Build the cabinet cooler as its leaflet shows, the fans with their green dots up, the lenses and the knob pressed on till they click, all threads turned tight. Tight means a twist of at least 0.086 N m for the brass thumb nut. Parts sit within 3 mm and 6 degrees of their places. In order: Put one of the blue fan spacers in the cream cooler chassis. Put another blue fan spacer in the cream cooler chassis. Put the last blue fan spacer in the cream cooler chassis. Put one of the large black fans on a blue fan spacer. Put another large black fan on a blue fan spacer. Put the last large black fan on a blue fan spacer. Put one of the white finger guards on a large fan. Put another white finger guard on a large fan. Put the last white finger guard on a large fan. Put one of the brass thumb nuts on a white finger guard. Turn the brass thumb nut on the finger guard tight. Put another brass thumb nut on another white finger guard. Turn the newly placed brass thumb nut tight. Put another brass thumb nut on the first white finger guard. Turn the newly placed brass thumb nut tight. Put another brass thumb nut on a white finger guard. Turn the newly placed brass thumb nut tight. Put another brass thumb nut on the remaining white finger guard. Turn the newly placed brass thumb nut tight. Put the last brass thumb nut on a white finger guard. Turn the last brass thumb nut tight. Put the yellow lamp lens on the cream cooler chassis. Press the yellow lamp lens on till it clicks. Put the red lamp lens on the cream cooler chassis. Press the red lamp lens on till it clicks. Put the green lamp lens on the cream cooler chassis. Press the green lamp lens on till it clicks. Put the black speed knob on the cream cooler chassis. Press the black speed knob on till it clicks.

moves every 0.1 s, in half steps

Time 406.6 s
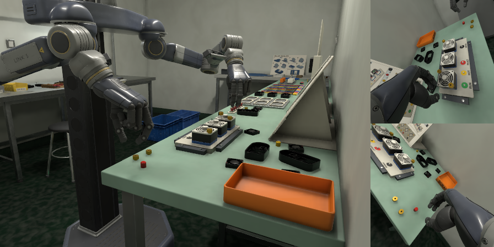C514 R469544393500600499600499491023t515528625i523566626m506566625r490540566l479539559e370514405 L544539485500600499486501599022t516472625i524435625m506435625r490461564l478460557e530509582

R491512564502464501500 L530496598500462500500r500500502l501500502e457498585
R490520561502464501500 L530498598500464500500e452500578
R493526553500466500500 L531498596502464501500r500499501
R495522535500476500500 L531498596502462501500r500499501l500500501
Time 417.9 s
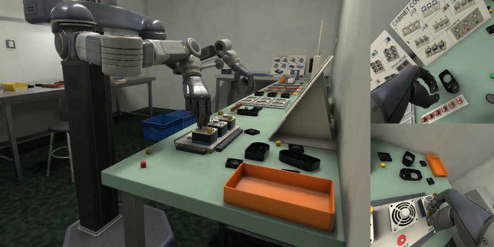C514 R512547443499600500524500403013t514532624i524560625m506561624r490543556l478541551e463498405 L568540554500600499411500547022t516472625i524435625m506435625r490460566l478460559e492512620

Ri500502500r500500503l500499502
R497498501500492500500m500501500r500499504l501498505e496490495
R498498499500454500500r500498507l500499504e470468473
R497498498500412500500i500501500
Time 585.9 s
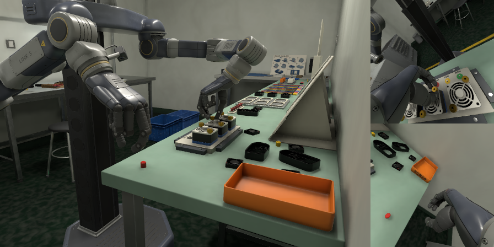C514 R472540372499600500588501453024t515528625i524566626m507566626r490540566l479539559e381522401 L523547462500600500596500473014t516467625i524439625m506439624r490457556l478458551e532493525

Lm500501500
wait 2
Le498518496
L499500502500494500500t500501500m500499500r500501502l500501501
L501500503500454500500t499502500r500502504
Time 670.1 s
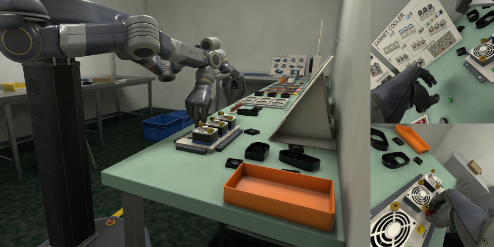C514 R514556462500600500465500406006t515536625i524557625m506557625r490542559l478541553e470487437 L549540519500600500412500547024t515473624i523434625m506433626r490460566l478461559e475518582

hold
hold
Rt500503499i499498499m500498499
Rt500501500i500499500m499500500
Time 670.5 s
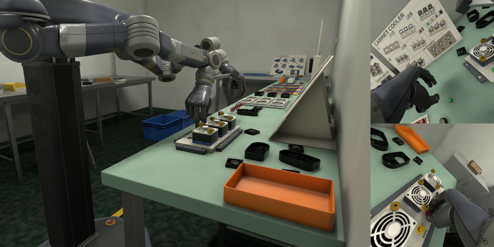C514 R514556462500600500465500406007t515536625i524558625m507557626r490542559l478541554e470487437 L549540519500600500412500547024t515473624i523434625m506433626r490460566l478461559e475518582

Rt500499500i500502500m499501500
Rt500497500i500503500m499503500
Rt500496500i500504500m500504500
Rt500495500i500505500m500505500r500499501l500500501
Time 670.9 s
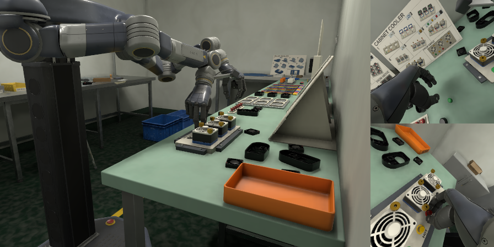C514 R514556462500600500465500406013t515532625i524561625m506561626r490542559l478541554e470487437 L549540519500600500412500547024t515473624i523434625m506433626r490460566l478461559e475518582

Ri500503500r500500502l500500502
Rt500499500r499500503
Rr499501503
Rr500500502l500500502
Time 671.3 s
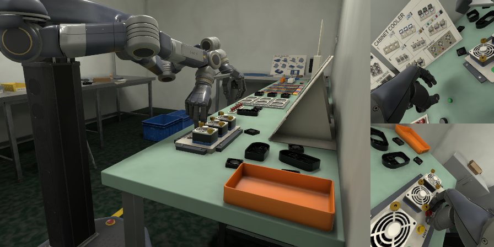C514 R514556462500600500465500406018t515530625i524563625m506563626r490542563l478541556e470487437 L549540519500600500412500547024t515473624i523434625m506433626r490460566l478461559e475518582

R497492498r500500502
R496480495e498482499
R496478495t500507500i500495500m500494500r500498503l501498503
R495486497
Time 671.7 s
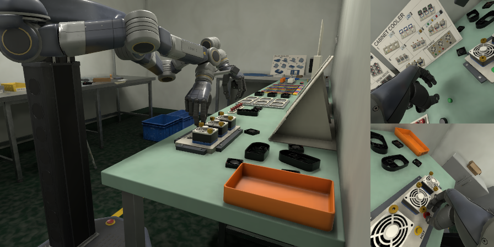C514 R514553462500600500465500406012t515533625i524561626m506561626r490541565l478539558e469484437 L549540519500600500412500547024t515473624i523434625m506433626r490460566l478461559e475518582

Rt500507500i500494500m500494500l501499502
Rt500507500i500494500m500494500
Rt500506500i500494500m500494500
Rt500505499i500494499m500494499
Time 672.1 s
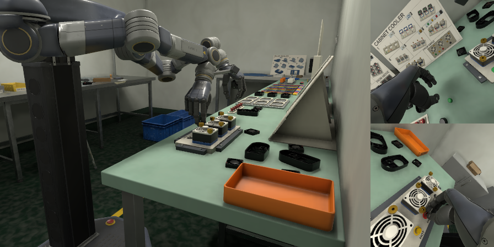C514 R514553462500600500465500406000t515541625i524554626m506553626r490540566l479539560e469484436 L549540519500600500412500547024t515473624i523434625m506433626r490460566l478461559e475518582

R497502501t501506498i499497499m500498499
R497508501t502515494i498494497m500494496r500501498l500500498
R498512499t502518493i498493497m500493496r500500497l501500497
R497512498t501509497i499497499m500496498
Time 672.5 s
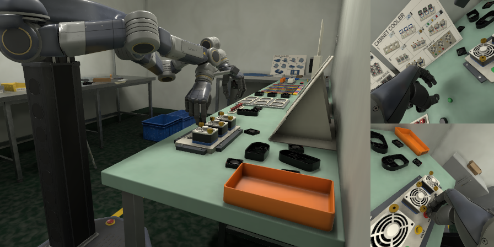C514 R514554462500600500465500406000t515544624i523552625m506551625r490540565l479539558e469484437 L549540519500600500412500547024t515473624i523434625m506433626r490460566l478461559e475518582

R495516497t501507498i499498500m500498499r500500497l501500497
R498516496t501508497m500498499l500501498
R498520496t501509497i499497499r500501498
R497522498t501511496m500497499
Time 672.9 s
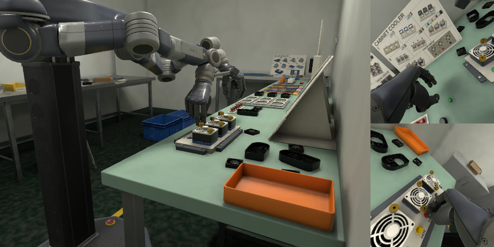C514 R514554462501600500465500406000t515543624i523551625m506550623r490541561l479540555e469485437 L549540519500600500412500547024t515473624i523434625m506433626r490460566l478461559e475518582

R497524498t502512495i499496498
Rt502513495m499496499
Rt502514495i499495498
Rt502516494m499495499r500501499
R495524497
Rt503518493i499494497m500494498l500500499
hold
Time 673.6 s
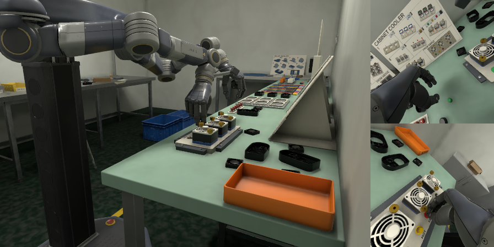C514 R514554462501600500465500406000t514543624i523550624m506550623r490542561l479540555e469485437 L549540519500600500412500547024t515473624i523434625m506433626r490460566l478461559e475518582

R495516497t503516493i499496498m500496498
R495500497t502506497i500502500m500502500r500499502l500500502
R495492497t501494500i501508501m500509502r500499505l501498503
Rt500487500i501512501m500513502l501498503
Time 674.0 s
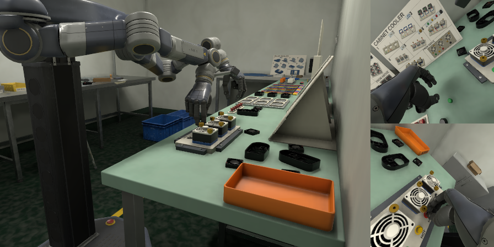C514 R514554462500600500465500406000t515541624i524555625m506555624r490541564l479539557e470485436 L550540519500600500412500547024t515473624i523434625m506433626r490460566l478461559e475518582

Rt500485501r500499503l500499503
Rt500490501i499506501r500500502
R497498501t500497500
Rl500501501
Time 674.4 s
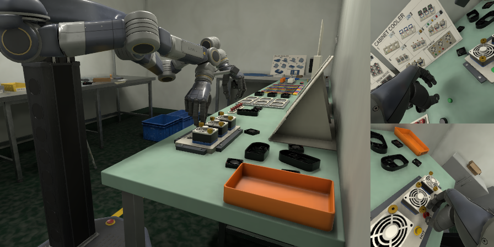C514 R514553462500600500465500406018t515530624i523563626m506563625r490540566l478539559e469484436 L549540519500600500412500547024t515473624i523434625m506433626r490460566l478461559e475518582

R498502499
R497510501
R497514501
R497514501
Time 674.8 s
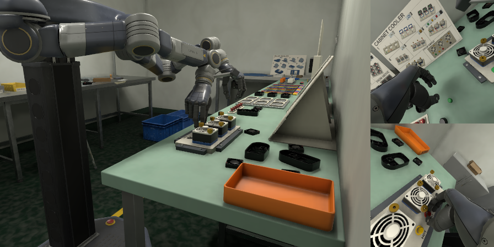C514 R514556462500600500465500406018t515530624i523563626m506563625r490540566l478539560e470486437 L549540519500600500412500547024t515473624i523434625m506433626r490460566l478461559e475518582

R497510501
hold
hold
Rt500503501i500495500m500496500
Rt500504501i500494500m500495500
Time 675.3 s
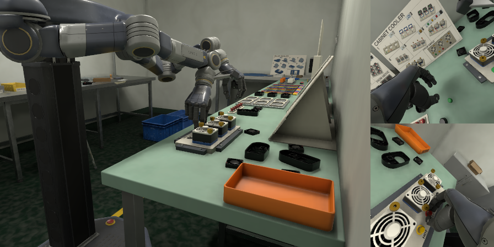C514 R514557462500600500465500406017t515531624i523562626m506563625r490540566l478539560e470487437 L549540519500600500412500547024t515473624i523434625m506433626r490460566l478461559e475518582

Rt500504500i500493499m500495500
Rt500506500i500493500m500495500
Rt500502500i500498500m500495500
Rm500495500
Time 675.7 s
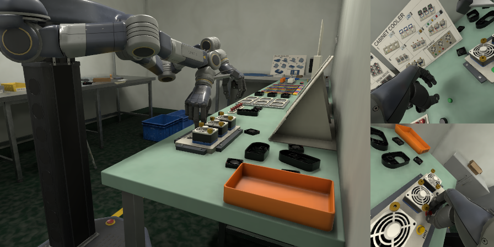C514 R514557462500600500465500406007t515534625i524557627m506557626r490540566l478539560e470487437 L549540519500600500412500547024t515473624i523434625m506433626r490460566l478461559e475518582

Rt500504499i500496499m500499500
Rt501509497i499493498m500498498r500500499l501500499
Rt501512497i499492498m500497498r500500497l501500497
Rt501511497m500496498
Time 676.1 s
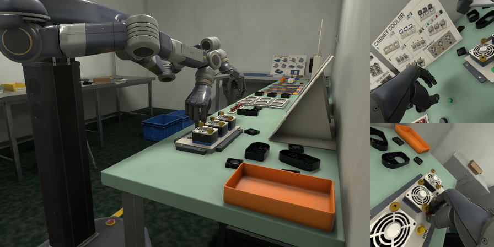C514 R514557462500600500465500406006t515535625i524556626m506556625r490540565l479539559e470487437 L549540519500600500412500547024t515473624i523434625m506433626r490460566l478461559e475518582

Rr500500497
R498496499r500500497l500500498
R498494499t501511496l500500498
Ri498493497m500496498r500500497l501501498
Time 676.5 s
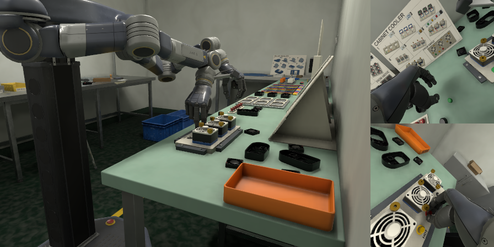C514 R514556462500600500465500406005t515535625i525555626m506556625r491540562l479539555e469487437 L549540519500600500412500547024t515473624i523434625m506433626r490460566l478461559e475518582

Rt501512496i498492497r500500497l501501498
Rt502513496m500495497l500501498
Rr499501497l500500498
Rt501510497i498494498m500496498r500500498
Rt500503499i499498499m500499499r500500501l501500500
Rt500499500i500501500m500501500l500500501
Rt500498500i500502500m500502500
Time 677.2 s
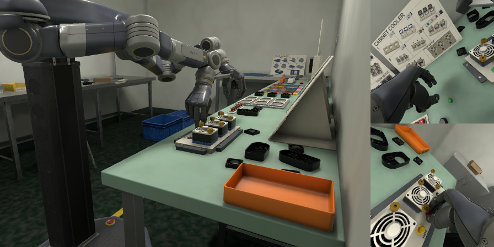C514 R514556462500600500465500406007t515534625i525556626m507557625r491540559l479540553e470486437 L549540519500600500412500547024t515473624i523434625m506433626r490460566l478461559e475518582

Rt500497500i500503500m500503500l500500501
Rt500496500i500504500m500504500
R496498499t500496500i499507500m500506500r500500502l500500502
Rt500498500i499505499m500504500r500500504
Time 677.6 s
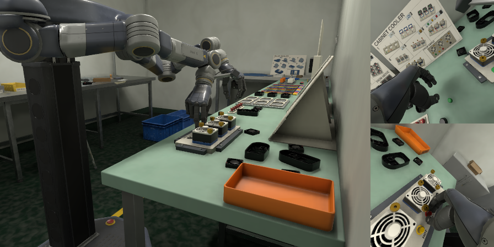C514 R514556462500600500465500406015t515530625i525561626m507561625r491540560l479540554e470486437 L549540519500600500412500547024t515473624i523434625m506433626r490460566l478461559e475518582

Rr500500504
Rt500501500r500500504l500500502
hold
Ri500499500e497490508
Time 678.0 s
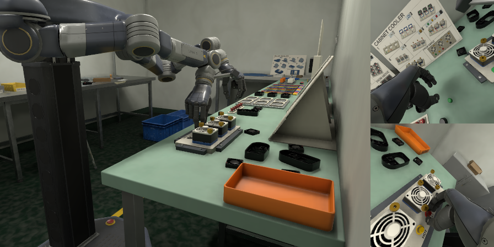C514 R514556462500600500465500406018t515530625i524564625m507563625r491540565l478540557e470486437 L549540519500600500412500547024t515473624i523434625m506433626r490460566l478461559e475518582

Rr499500501l500500502e496478517
Re494478515
Re494480515
R498490499l500499501
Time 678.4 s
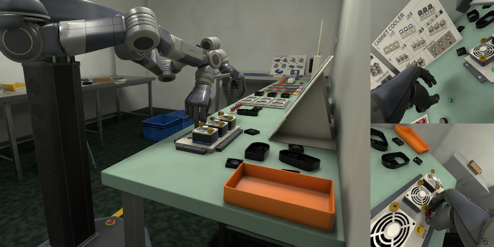C514 R514556462500600500465500406017t515530625i524563625m507563625r490540566l478540558e469481440 L549540519500600500412500547024t515473624i523434625m506433626r490460566l478461559e475518582

R498466499
R497446498500496500500
R495440497500490500500l501500501
R490446486500486500500e491454477
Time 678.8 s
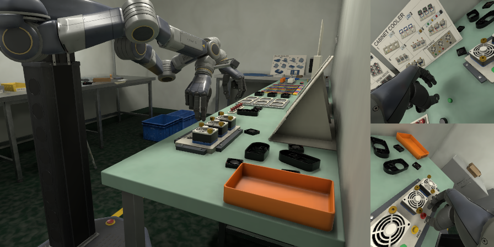C514 R514546462500600500469500405017t515530625i524563625m507563625r490540566l478539559e468475438 L549540519500600500412500547024t515473624i523434625m506433626r490460566l478461559e475518582

R478460458500482500500e490442447
R464474432500476500500e489448410 L494498501500496500500
R456486412500472500500e484462388 L482498505500482500500
R451492404500470500500e475474379 L472500510501472498500
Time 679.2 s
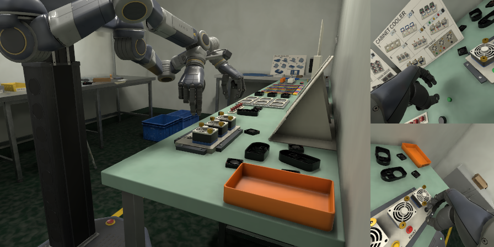C514 R508540449500600500486500401017t515530625i524563625m507563625r490540566l479539560e465463420 L548540520500600500409500542024t515473624i523434625m506433626r490460566l478461559e474519583

R448496402500468500500e466478383 L472504513501470498500
R448498402499468502500e459492383 L478512511500470500500
R448498402499468502500e449502383 L487522505500468500500
R448500402500468500500e435502389 L494530501500466500500
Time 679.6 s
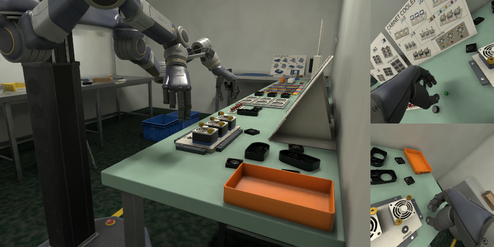C514 R497539427500600500511500401017t515530625i524563625m507563625r490540566l479539560e455461393 L544543522501600500402501519024t515473624i523434625m506433626r490460566l478461559e470521583

R449498400500470500500e423504392 L498532499502468501500
R449498400499470502500e414518396 L498528499502472501500
R448498402499468502500e398536394 L497516498500482500500
R448498402500468500500e379554396 L496506499500492500500
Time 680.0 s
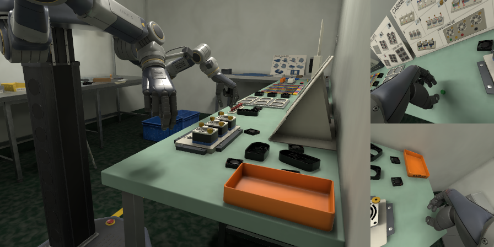C514 R486539405500600500535500406017t515530625i524563625m507563625r490540566l479539560e435465369 L544549522500600500400500498024t515473624i523434625m506433626r490460566l478461559e472524581

R449498400500470500500e363564410 L497500501
R449500400500470500500e348572428
R449498400500470500500e336554454
R449498400498470499500e334526481
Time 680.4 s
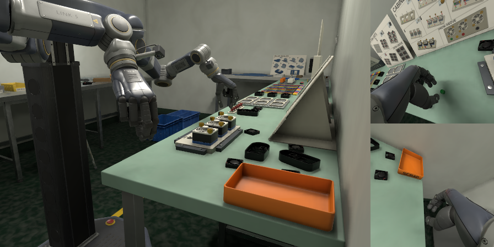C514 R476539383500600501556501417017t515530625i524563625m507563625r490540566l479539560e402478353 L543549522500600500400500497024t515473624i523434625m506433626r490460566l478461559e472525581

R448498402498468499500e337514505
R448498402500468500500e349512523
R449498400500468500500e367514536
R449498400498468499500e390516541
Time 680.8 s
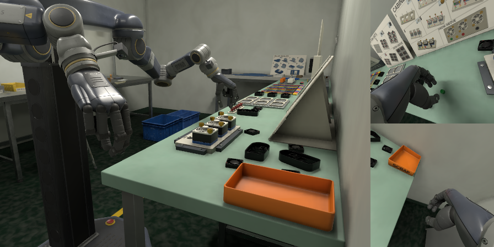C514 R465539361500600501574501433017t515530625i524563625m507563625r490540566l479539560e369481357 L543549522500600500400500497024t515473624i523434625m506433626r490460566l478461559e472525581

R451498401498470499500e411518539
R454500411500472500500e438522531
R466508433500476500500e466526518
R478512458498484499500e480520511
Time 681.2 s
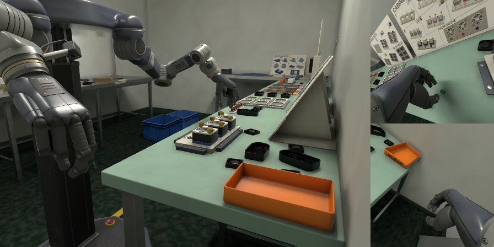C514 R456539342500600501587500450017t515530625i524563625m507563625r490540566l479539560e355486364 L543549522500600500400500497024t515473624i523434625m506433626r490460566l478461559e472524581

R488508482498492499500
R495502497
hold
hold
hold
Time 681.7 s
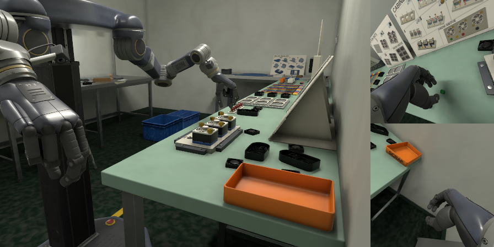C514 R454540339501600500588499453017t515530625i524563625m507563625r490540566l479539560e353487364 L543549522500600500400500497024t515473624i523434625m506433626r490460566l478461559e472525581

hold
R501498503 L499502502
R499498504
hold
R499500502 L499498502
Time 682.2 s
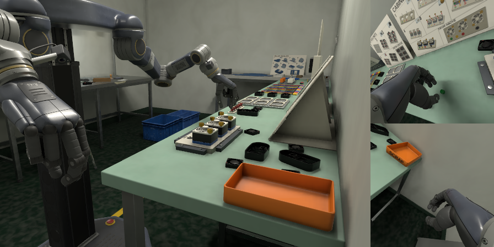C514 R455540340501600500588499453017t515530625i524563625m507563625r490540566l479539560e353487364 L543550522500600500400500497024t515473624i523434625m506433626r490460566l478461559e472525581

hold
L499500502
L498514499500498500500
L499532494
L499540494
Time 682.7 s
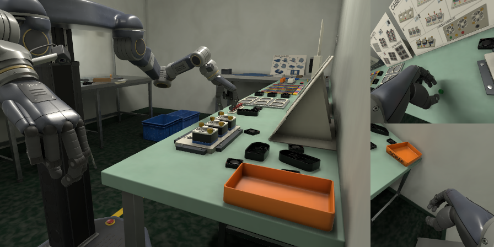C514 R455541340501600500588499453017t515530625i524563625m507563625r490540566l479539560e353487364 L544553521500600500400500497024t515473624i523434625m506433626r490460566l478461559e471527580

L498540499
L499532502
L499522502e490506500
L499510502501500498500
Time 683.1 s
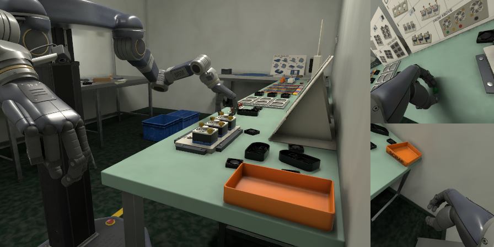C514 R455540340501600500588499453017t515530625i524563625m507563625r490540566l479539560e353487364 L544560521500600500400500497024t515473624i523434625m506433626r490460566l478461559e468530579

hold
hold
Lt500499500i500501500m500502500
Lt500495500i500505500m500506500
hold
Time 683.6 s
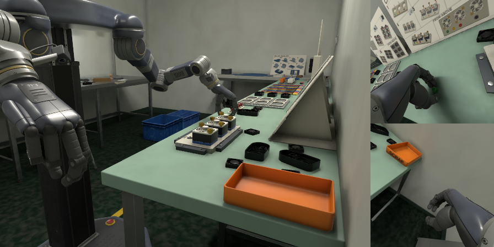C514 R455541340501600500588499453017t515530625i524563625m507563625r490540566l479539560e353487364 L544561521500600501400500497021t515472624i523435625m506435626r490460566l478461559e468530579

Lt500496500i500505500m500506500
Lt500496500i500505500m500506500
Lt500496500i500505500m500506500
Lt500496500i500505500m500506500
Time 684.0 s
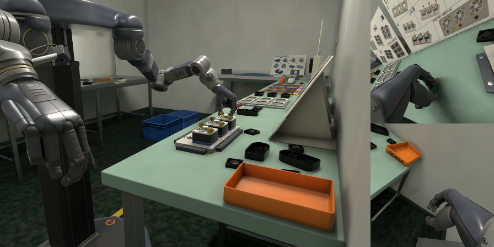C514 R455541340501600500588499453017t515530625i524563625m507563625r490540566l479539560e353487364 L544561521500600501400500497009t515467624i523442626m506443626r490460566l478461559e468530579

Lt500501500i500505500
Lt500497499i500501499m500502498
Lt500491497i499502498m499503497r500500498l501499498
Lr500500497
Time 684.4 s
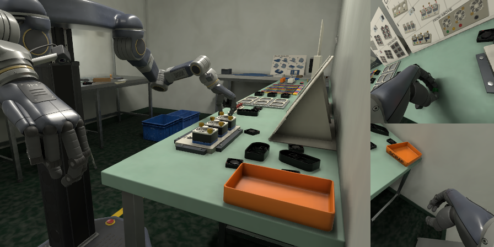C514 R455541340501600500588499453017t515530625i524563625m507563625r490540566l479539560e353487364 L544561521500600501400500497007t515467624i524444625m506445625r490460566l479461559e468530579

Li499503499m500503499l501499497
Lt501493498r500500497
Lr500500497l500500498
Lr500500497l500500498
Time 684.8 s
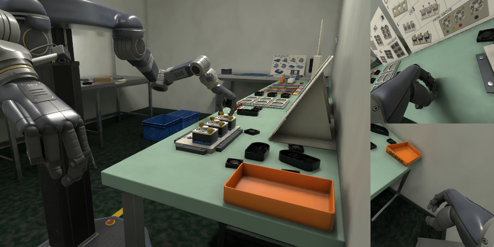C514 R455541340501600500588499453017t515530625i524563625m507563625r490540566l479539560e353487364 L544561521500600501400500497006t515465624i523443625m507444625r490460562l479460556e468530579

hold
L499482502500498500500r500499497l500499498
L497456501500494500500
L495436494500484500500
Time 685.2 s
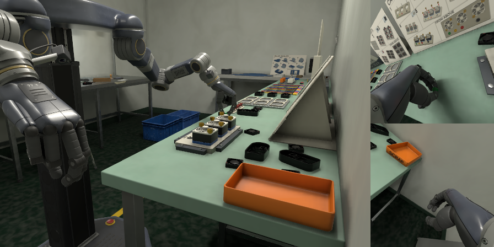C514 R455541340501600500588499453017t515530625i524563625m507563625r490540566l479539560e353487364 L544556521500600501400500494006t515465624i523443625m507444625r490459559l479459553e470528579

L492426487500474500500e561468488
L484432470500468500500r499499499l500499499e577464475
L474446449500466500500e591458462
L468466433500464500500e598442455
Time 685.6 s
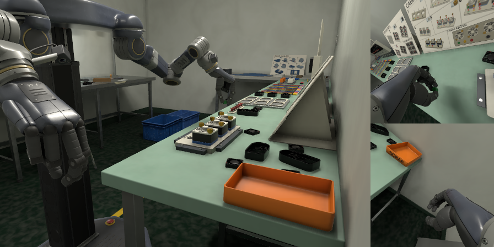C514 R455541340501600500588499453017t515530625i524563625m507563625r490540566l479539560e353487364 L540542514500600500404500472006t515465624i523443625m507445625r490458558l478458553e486521574

L464482425500464500500e599428444
L462492421500464500500e596416430
L462498421499466502500e587388421
L461502423499466502500e575378408
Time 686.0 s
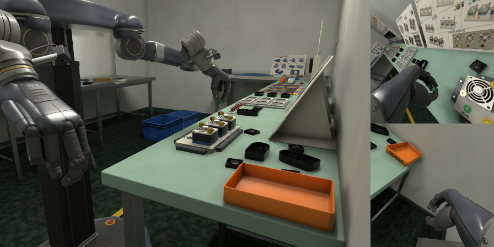C514 R455541340501600500588500453017t515530625i524563625m507563625r490540566l479539560e353487364 L532540497500600500415500448006t515465624i523443625m507445625r490458558l478458552e507501559

Re500502500 L461506425500464500500e560398393
L468516440500468500500e539440403
L478526458499474502500e522470425
L489542478499476502500e513488449
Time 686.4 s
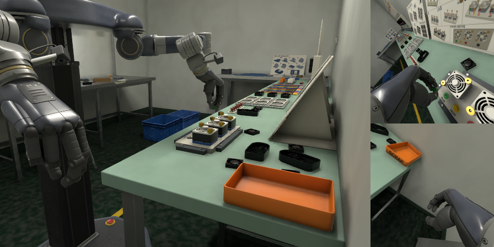C514 R455541339501600500588500453017t515530625i524563625m507563625r490540566l479539560e353487364 L525544483500600501430501429006t515465624i523443625m507445625r490458558l478458552e517486539

L496554495497476501500e506488466
L499546502497480501500e503488478
L499526502500490500500e502490489
L499510502500496500500e501488488
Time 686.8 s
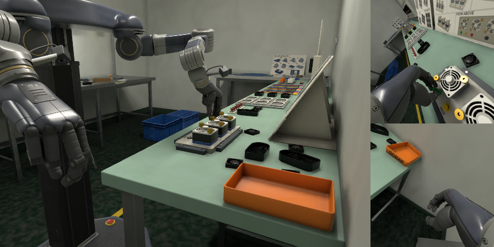C514 R455541340501600500588499453017t515530625i524563625m507563625r490540566l479539560e353487364 L525553482500600500440501420006t515465624i523443625m507445625r490458558l478458552e518484534

Le500486493
L499500502e499482494
Le498480496
hold
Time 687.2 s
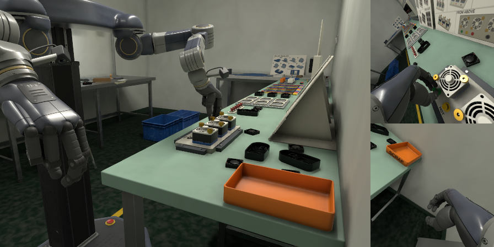C514 R455541340501600500588499453017t515530625i524563625m507563625r490540566l479539560e353487364 L525554482500600500441500419006t515465624i523443625m507445625r490458558l478458552e517480532

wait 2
L501500503
R499498502
L499500502
L496504502e501494496
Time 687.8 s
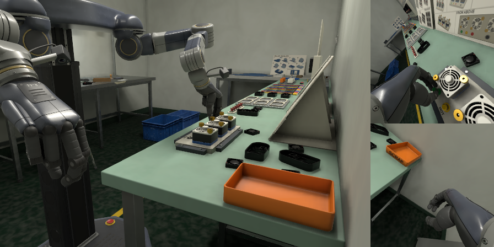C514 R455541340501600500588499453017t515530625i524563625m507563625r490540566l479539560e353487364 L525554482500600500441500419006t515465624i523443625m507445625r490458558l478458552e517479532

L496508502e500488493
L498508503e498484492
L499508502e499488494
L499506502e501496496
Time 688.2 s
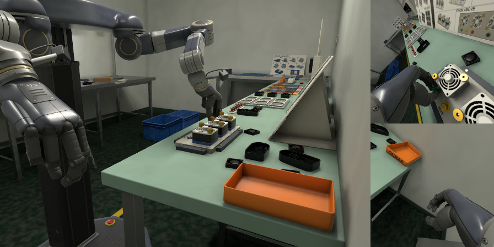C514 R455541340501600500588499453017t515530625i524563625m507563625r490540566l479539560e353487364 L525555482500600500441500419006t515465624i523443625m507445625r490458558l478458552e517477531

L499506502
hold
hold
hold
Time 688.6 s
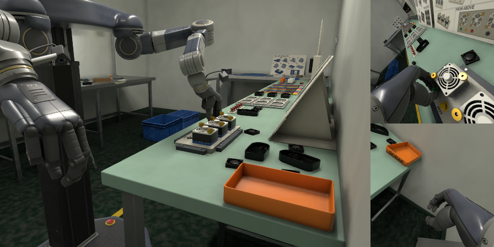C514 R455541340501600500588499453017t515530625i524563625m507563625r490540566l479539560e353487364 L525556482500600500441500419006t515465624i523443625m507445625r490458558l478458552e517477530

Lt500496499i500503499m500502499
Lt500499500i500501500m500501500
Lt500501500i500499500m500499500
Lt500502500i500497500m500497500
